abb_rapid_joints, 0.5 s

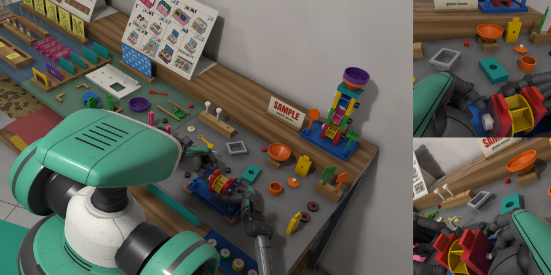R joints 32 45 -40 110 70 -23 54, 527 -20 51, -1 93 -36, 100 1 -1, 46, tips 15 5 125, 15 88 125, 6 43 74, -10 40 66, -21 39 59. L joints 40 43 -38 118 46 -55 63, 529 48 57, 0 -65 -76, -100 1 0, 21, tips 15 -22 124, 15 -72 125, 6 -43 74, -10 -41 65, -22 -40 58. Torso joints 173. Base. Camera -262 -451 1079, 61 41 -67, 63 -77 10
T_ROB_R: MoveAbsJ [32.2,44.9,-40.0,110.4,69.5,-23.2,53.6], vmax, fine, tool0;
T_ROB_R: g_MoveTo 45.9;
T_ROB_R: Set_thumb [15.0,5.1,124.6];
T_ROB_R: Set_index [15.3,88.5,125.2];
T_ROB_R: Set_middle [6.3,43.4,73.9];
T_ROB_R: Set_ring [-9.7,40.3,65.8];
T_ROB_R: Set_little [-21.1,39.1,59.3];
T_ROB_L: MoveAbsJ [40.1,43.4,-37.8,118.0,45.8,-55.2,63.4], vmax, fine, tool0;
T_ROB_L: g_MoveTo 20.8;
T_ROB_L: Set_thumb [15.1,-21.7,124.3];
T_ROB_L: Set_index [15.0,-71.8,125.4];
T_ROB_L: Set_middle [6.3,-43.2,74.1];
T_ROB_L: Set_ring [-10.2,-40.8,65.0];
T_ROB_L: Set_little [-21.6,-39.8,58.2];
Set_torso [173.4];
Set_base [0.0,0.0,0.0];

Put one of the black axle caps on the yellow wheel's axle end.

T_ROB_R: MoveAbsJ [32.0,50.9,-37.8,111.9,80.0,-22.9,47.7], vmax, fine, tool0;
T_ROB_R: g_MoveTo 46.0;
T_ROB_R: Set_index [15.3,88.7,125.2];
T_ROB_R: Set_middle [6.3,43.4,74.1];
T_ROB_R: Set_ring [-9.8,40.5,65.1];
T_ROB_R: Set_little [-20.7,39.1,59.4];
T_ROB_L: MoveAbsJ [39.2,46.6,-35.6,118.8,49.6,-54.3,61.6], vmax, fine, tool0;
T_ROB_L: g_MoveTo 20.6;
T_ROB_L: Set_thumb [15.3,-20.9,124.3];
T_ROB_L: Set_index [14.8,-71.3,125.3];
T_ROB_L: Set_middle [6.3,-43.3,74.4];
T_ROB_L: Set_ring [-10.2,-39.8,65.8];
T_ROB_L: Set_little [-21.2,-39.2,59.1];
Set_base [0.1,-0.1,0.0];
